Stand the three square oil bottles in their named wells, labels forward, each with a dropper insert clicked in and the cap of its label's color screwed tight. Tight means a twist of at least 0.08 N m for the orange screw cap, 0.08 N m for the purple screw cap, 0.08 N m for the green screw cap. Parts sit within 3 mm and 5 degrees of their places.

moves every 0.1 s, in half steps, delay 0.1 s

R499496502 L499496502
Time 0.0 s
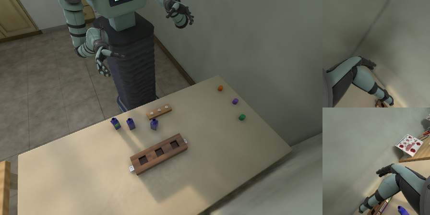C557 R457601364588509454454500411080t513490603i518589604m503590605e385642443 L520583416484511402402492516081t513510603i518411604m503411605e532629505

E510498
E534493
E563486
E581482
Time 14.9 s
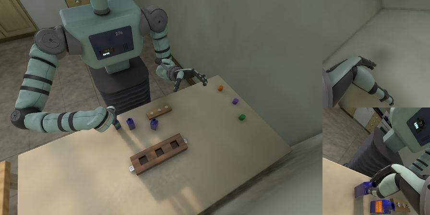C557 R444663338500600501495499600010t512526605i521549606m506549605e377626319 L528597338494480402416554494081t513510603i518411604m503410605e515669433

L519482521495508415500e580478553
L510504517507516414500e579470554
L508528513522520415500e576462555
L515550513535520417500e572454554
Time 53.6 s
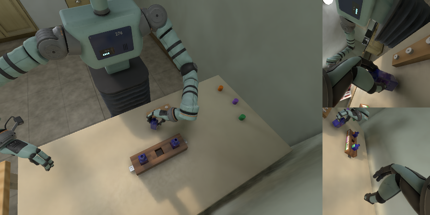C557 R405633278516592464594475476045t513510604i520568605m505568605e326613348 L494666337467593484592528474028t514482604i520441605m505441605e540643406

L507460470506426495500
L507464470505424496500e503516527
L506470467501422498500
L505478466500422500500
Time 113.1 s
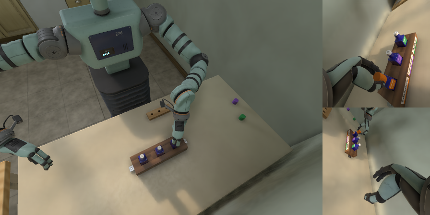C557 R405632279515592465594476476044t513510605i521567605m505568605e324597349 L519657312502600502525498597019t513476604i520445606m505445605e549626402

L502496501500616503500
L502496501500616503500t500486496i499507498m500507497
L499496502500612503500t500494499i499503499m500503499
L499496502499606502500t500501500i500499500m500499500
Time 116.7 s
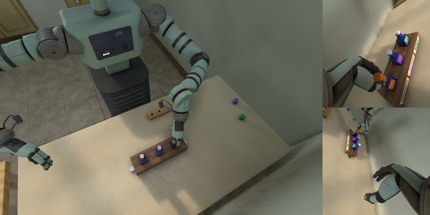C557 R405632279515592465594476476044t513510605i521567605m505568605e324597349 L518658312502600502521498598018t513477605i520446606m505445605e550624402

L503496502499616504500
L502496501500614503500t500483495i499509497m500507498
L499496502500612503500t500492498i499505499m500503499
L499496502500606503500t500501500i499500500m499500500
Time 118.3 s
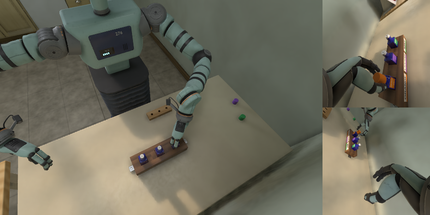C557 R405632279515592465594476476044t513510605i521567605m505568605e324597349 L519658312501600502506498600033t513484605i520438605m505438605e550622401

L500496500497410498500t500493500i500505500m500505500
L499496502498452499500t500494500i500505500m500505500
Lt500500499i500505500m500505500
Li500505500m500500499
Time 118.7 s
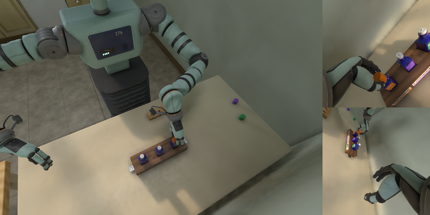C557 R404632278515592465594476476044t513510605i521567605m505568605e324597349 L519658312500600500455500589021t512477605i520443605m505443606e546624397

Lt501493499i500501500m500502499
Lt502485497i499502499m500504498
Lt502484496i499503498m500506498
Lt501487496i499505498
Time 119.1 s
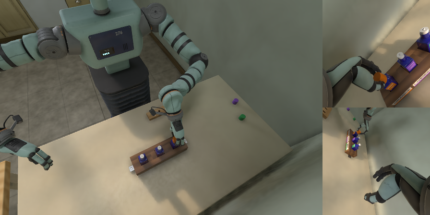C557 R405632279514592465594476476044t513510605i521567605m505568605e324597349 L519658312500600500456500590019t513476605i520444605m505443605e546624397

Li499506498m500507497
L503496502500520500500t501485495i499508498m500508497
L503498502500546500500m500509497
L504498505500558500500t501483495
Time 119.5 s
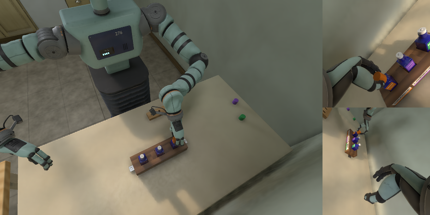C557 R405632279515592465594476476044t513510605i521567605m505568605e324597349 L519658312500600501466500594019t513475604i520444605m505444605e548623399

L502496504500560500500t501481494i498509498m499510497
L503496502499560502500t502479493i498510498m499511496
L502498501499560502500
L502498501500560500500i499510497
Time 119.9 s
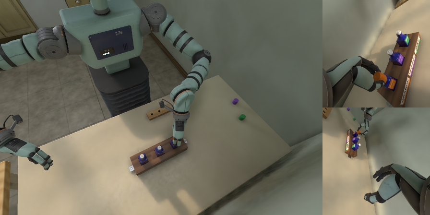C557 R405632279514592465594476476044t513510605i521567605m505568605e324597349 L519658312501600500511500599018t513475604i520444605m505444605e551622403

L502496501500560500500
L502498501499560502500
L500498500500560500500t499479492m500509496
L499498502500560500500
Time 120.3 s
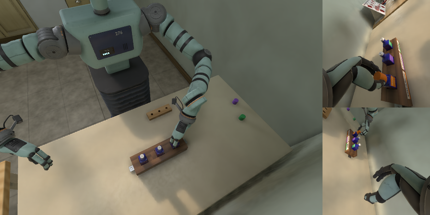C557 R405632279514592465594476476044t513510605i521567605m505568605e324597349 L519658312500600500554500584018t516475605i520444605m505446605e549621400

L499498502500560500500
L499496502500542500500t496479492
hold
Lt494479492
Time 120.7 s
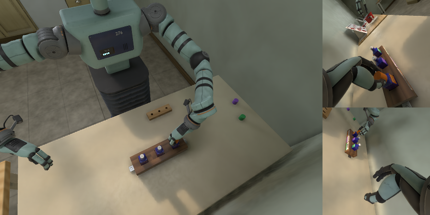C557 R405632279514592465594476476044t513510605i521567605m505568605e324597349 L519658312500600500580500561017t517475605i520444605m504446605e546621396

hold
L498498503500502500500t493480492
L498498506500520500500
L496498509500540500500t492479492
L494498508500534500500
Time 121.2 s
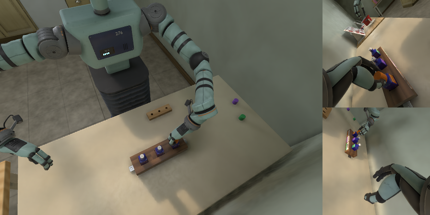C557 R405632279514592465594476476044t513510605i521567605m505568605e324597349 L519658312500600500585500552017t517475604i520444605m504446605e544620393

Lt491480492
L499496504
hold
L502498501500504500500t492481492i499506498m501511495
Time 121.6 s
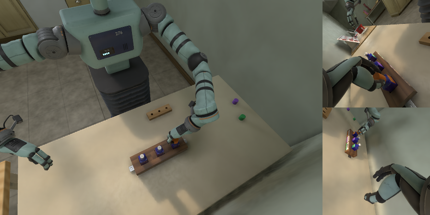C557 R405632279514592465594476476044t513510605i521567605m505568605e324597349 L518658313500600500590500543016t515474604i520447605m504444605e544620392

L501498498501520498500
L501498496501540498500
L501498496500534500500
L501498498498516499500t492482493i499503499
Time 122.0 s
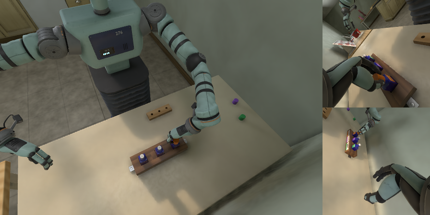C557 R405632279514592464594476476044t513510605i521567605m505568605e324597349 L519658312500600501596500526015t515474604i520449604m505444605e538617387

L501498498
hold
Lt493485494m500511496
L500498500t496494498i500501500m500505499
L500496503500500500500t500501500i500499500m500499500
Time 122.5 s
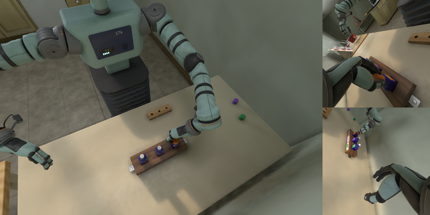C557 R405632279514592464594476476044t513510605i521567605m505568605e324597349 L519658312500600500597500523015t515473604i519449604m504443605e538617386

L500494503500498500500
L500494503500496500500t499502500i500498500m500498500
L502494504500498500500t498502500i500498500m500498500
L501492506500502500500t498505500i500495500m500496500
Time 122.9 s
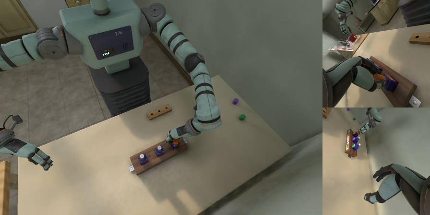C557 R405632278514592465594476476044t513510605i521567605m505568605e324597349 L519657312500600500597500525019t517476604i520447604m504442605e539617387

L501478506t497511500i500490501m500492500
L504464505498500499500t498504500i500497501m501499500
L531468525487488493500t498506500i500494501m501496500
L565480554474470489500i500496500m501499500
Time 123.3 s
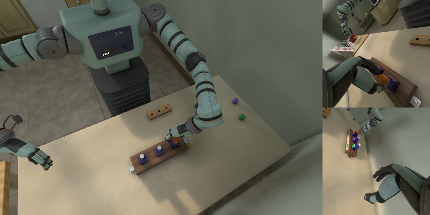C557 R404632278515592465594476476044t513510605i521567605m505568605e324597349 L521652314503600496596498527032t514483604i520440605m505437605e544616391

L585490574467460488500m500498500
L593496579464458489500
R499496504 L594502578467456491500
L594504575472456495500e533530632
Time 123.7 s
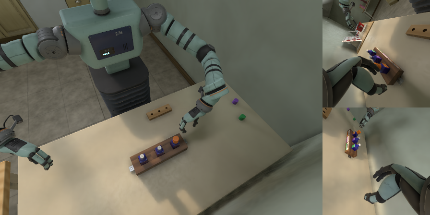C557 R405632279514592464594476476044t513510605i521567605m505568605e324597349 L539651327515596476585500553038t513486604i520435605m505435605e561623422

L593506572477458501500
L593508572481458506500
L598508573486458509500
L600510574489458512500
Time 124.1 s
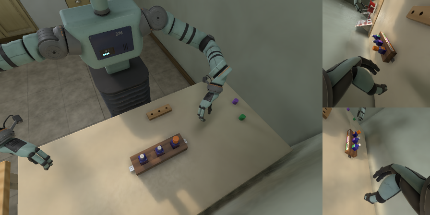C557 R405632279515592465594476476044t513510605i521567605m505568605e324597349 L559652343524591467563512577038t513486604i520435605m505435605e563626448

L598512573494458515500
L596512572497456518500e492494563
L596512569503456520500
L596514569512456521500
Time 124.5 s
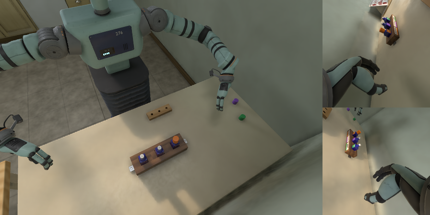C557 R405632279514592465594476476044t513510605i521567605m505568605e324597349 L581655359522593470533521592038t513486604i520435605m505435605e562624464

L597516567520456524500
L597518564525456528500
L590520560525458528500
L579522554522464524500
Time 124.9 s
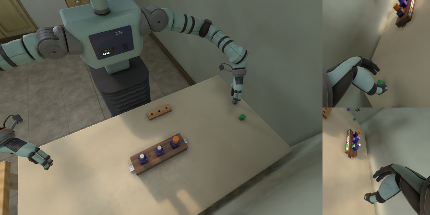C557 R405632279514592465594476476044t513510605i521567605m505568605e324597349 L602659374510599490498510599038t513486604i520435605m505435605e564617464

L552526537516476516500
L520530517508488506500
L504520505
L499506502
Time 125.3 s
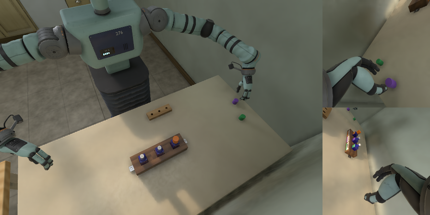C557 R405632279514592465594476476044t513510605i521567605m505568605e324597349 L611666381500600500482500598038t513486604i520435605m505435605e564618462

L499498502500500500500
hold
hold
hold
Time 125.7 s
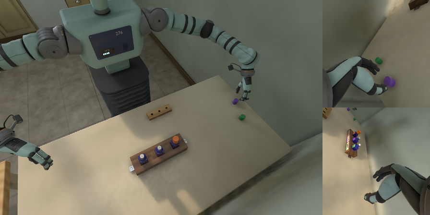C557 R405632279514592465594476476044t513510605i521567605m505568605e324597349 L611666381500600500482500598038t513486604i520435605m505435605e564618462

hold
L497498500
L497498498
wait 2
L499522502
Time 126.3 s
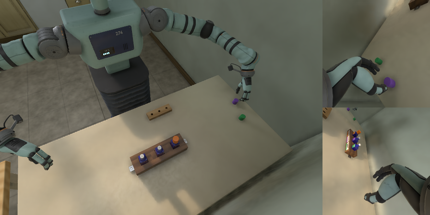C557 R405632279514592465594476476044t513510605i521567605m505568605e324597349 L611666381500600500482500598038t513486604i520435605m505435605e564618461

L497546500t500497500i500502500m500503500
L497550500t500495500i500504500m500505500
L499542502t500495500i500504500m500505500
L499524502t500496500i500504500m500505500
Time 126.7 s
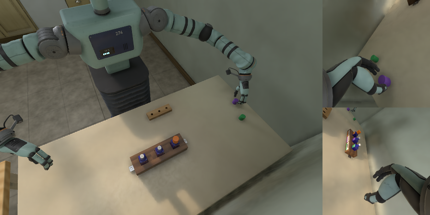C557 R405632279514592465594476476044t513510605i521567605m505568605e324597349 L611676380500600500482500598032t513483604i520438605m505438605e562624459

L497506500500500500500t500496500i500504500m500505500
Li500504500m500505500
Lt500497500i500504500m500505500
Lt499497500i500504500m500505500
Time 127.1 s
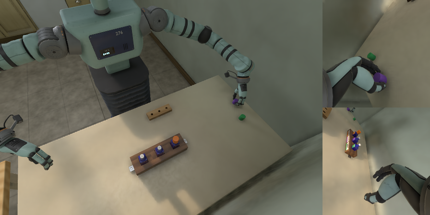C557 R405632279514592465594476476044t513510605i521567605m505568605e324597349 L610678380500600500482500598024t513479604i520442605m505444605e562625459

Lt499501500i500504500m500500499
Li500504500m500499499
Lt500501500i500504500
Lt500498500i500499500m500501500
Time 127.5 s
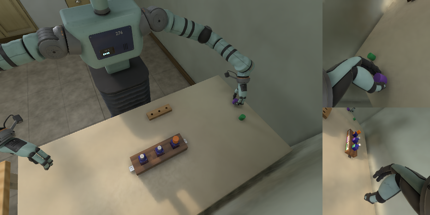C557 R405632279514592465594476476044t513510605i521567605m505568605e324597349 L610678380500600500482500598023t512481605i520447605m505444605e562625459

Lt501491498i500501499m500503499
L499492502t501489498i499502499m500504499
L492476497498496499500t501490498i499504499m500504499
L478456489494492498500t501490498i499506499m500506499
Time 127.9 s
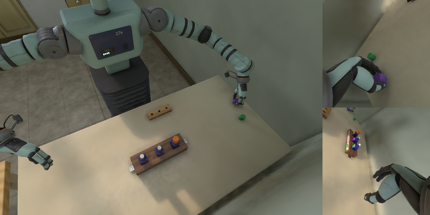C557 R405632279514592465594476476044t513510605i521567605m505568605e324597349 L610677380500600500482500598020t513478604i520446605m505445605e563624460

L454438475486484495500t501489497i499507498m500507498
L433426459480476493500t501487496i499508497m500507497
L419418452477472494500t501485495i499508497m500508496e501474526
L414418448477470494500t501482495e499494512
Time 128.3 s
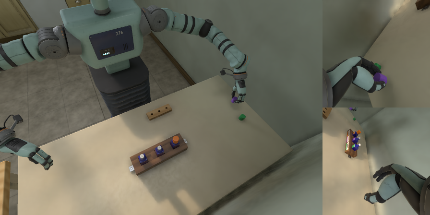C557 R405632279514592465594476476044t513510605i521567605m505568605e324597349 L599663373506599490468511594019t513478604i520447605m505446605e563617467

L412426444479468495500i499508498e499516487
L410432440478468496500e498538464
L406442440478466499500t501483495
L402454437479464502500
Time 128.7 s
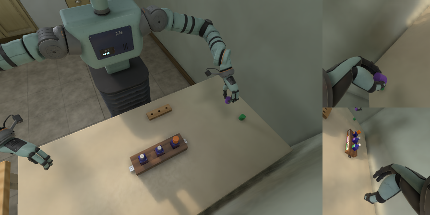C557 R405632279514592465594476476044t513510605i521567605m505568605e324597349 L577647357515596475445529578018t513477604i520447605m506446604e563624460

L400464433481462506500
L397476431484462508500
L395488430487464511500
L395494430488464513500
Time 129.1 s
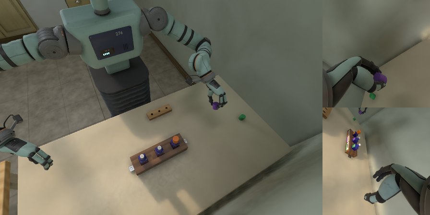C557 R405632279514592465594476476044t513510605i521567605m505568605e324597349 L558641344518593468426534558018t513477604i520447605m506446604e555639432

L395498430489462515500
L395502430494462515500
L395506430498462516500
L397508431502464518500e355504393
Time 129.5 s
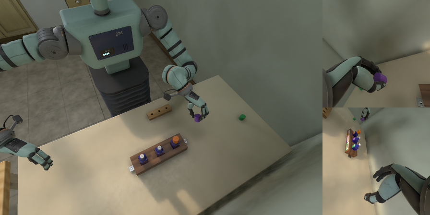C557 R405632279514592465594476476044t513510605i521567605m505568605e324597349 L535641327516593467409527532018t513477604i520447605m506446604e527650402

L397510431505464523500e360480407
L400514430509464526500e376454416
L406518435510466524500e403436426
L418520443508470523500e434428438
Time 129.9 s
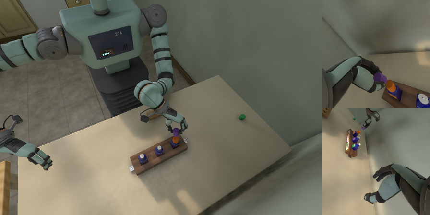C557 R404632279514592465594476476044t513510605i521567605m505568605e324597349 L512644311508596475401510506018t513477604i520447605m506446604e500641383

L447526464506480516500e471448462
L476528485503490510500e500472483
L494518498
L502506504
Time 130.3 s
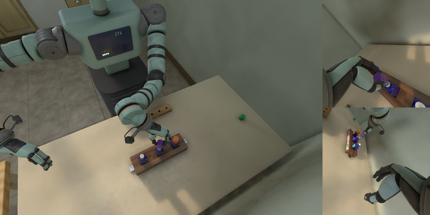C557 R404632279514592465594476476044t513510605i521567605m505568605e324597349 L501649303502598479400501493018t513477604i520447605m506446604e497634378

hold
hold
hold
hold
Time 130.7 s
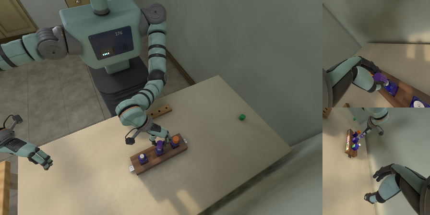C557 R404632279514592465594476476044t513510605i521567605m505568605e324597349 L502650303502598479400500493018t513477604i520447605m506446604e497634378

hold
L504498505
hold
hold
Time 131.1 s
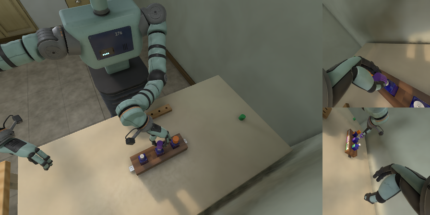C557 R405632279514592465594476476044t513510605i521567605m505568605e324597349 L502650303501598479400500493018t513477604i520447605m506446604e497634379

hold
L502498504498500503500
L501504506494500505500
L500508507491502506500e521512508
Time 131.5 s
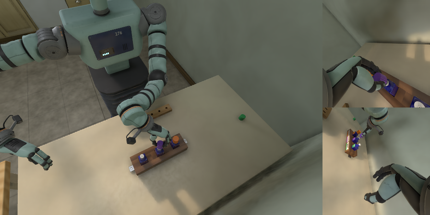C557 R404632279514592465594476476044t513510605i521567605m505568605e324597349 L502651304500597477400498493018t513477604i520447605m506446604e498635379

L498506506e521506505
L500508503e512500501
L500508503e510496500
L501506506
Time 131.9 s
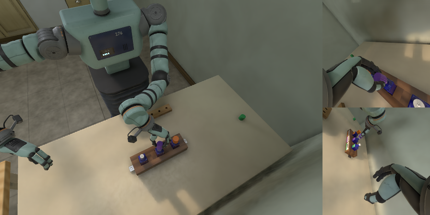C557 R405632279514592465594476476044t513510605i521567605m505568605e324597349 L502653304498597474400497494018t513477604i520447605m506446604e501636380

L500502507499500502500
L501502508e509500501
L501502506e513496499
L502502501e511490495
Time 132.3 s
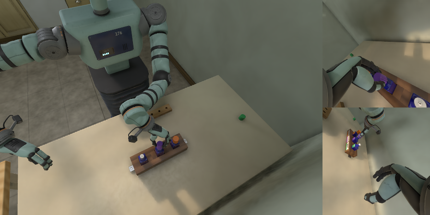C557 R405632279514592465594476476044t513510605i521567605m505568605e324597349 L501655304498596474400496494018t513477604i520447605m506446604e503637381

L502500497e511486491
L502498494504500501500e508476486
L500498493517500500500e498460476
L501500496526500501500e491448471
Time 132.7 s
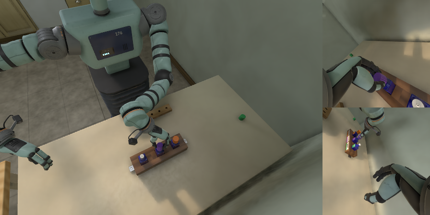C557 R405632279514592465594476476044t513510605i521567605m505568605e324597349 L502655303498598480400496494018t513477604i520447605m506446604e504632378

L500500500526500501500
L499498502520500502500e492458480
L500496503
hold
